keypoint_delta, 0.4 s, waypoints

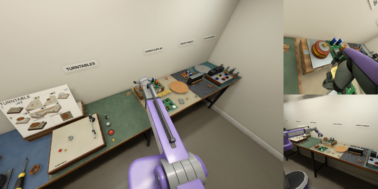R 37 673 716, -2 100 -3, 35 3 93, 10, tips 17 26 104, 18 68 106, 6 33 75, -8 29 68, -17 31 61. Base. Camera 836, 0 72 70, 100 0 0

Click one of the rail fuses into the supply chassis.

R642501428503502521509500495t501502499i500496499m500500500r500500498l501499502
